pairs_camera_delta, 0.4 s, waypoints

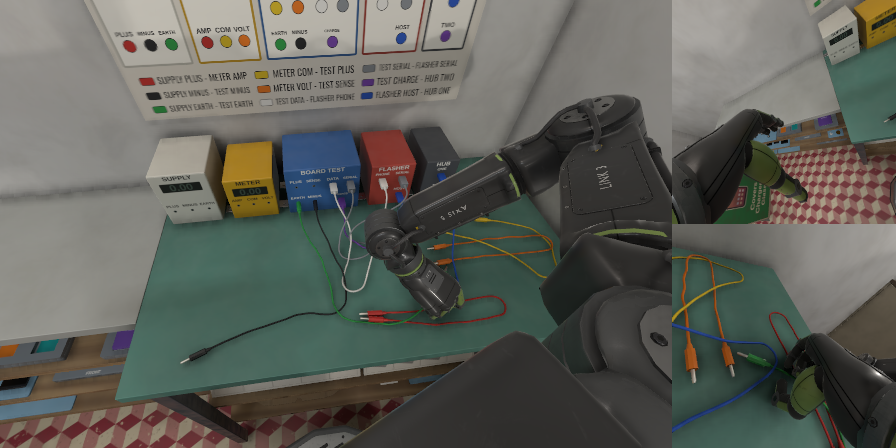R 196 149 638, 12 50 86, 82 44 -37, 9, tips 18 30 106, 18 65 107, 7 43 74, -10 40 66, -22 39 59. L -437 180 265, 0 65 76, 49 66 -57, 96, tips 15 12 123, 21 -106 124, 4 -106 125, -13 -107 122, -28 -104 102. Base. Head -29 49. Camera 577, 0 -65 -76

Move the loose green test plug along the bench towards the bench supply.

R: position x=+0 y=+1 z=+1 rotation rx=-0.1 ry=+0.0 rz=+0.1 grip=-8 thumb thumb_x=+0 thumb_y=+5 thumb_z=+0 index index_x=+1 index_y=-7 index_z=+0 middle middle_x=+0 middle_y=+0 middle_z=+0 ring ring_x=+0 ring_y=+0 ring_z=-1 little little_x=+1 little_y=+0 little_z=+0 | L: position x=+0 y=+0 z=+0 | base forward=+0 left=+0 turn_left=+0.0
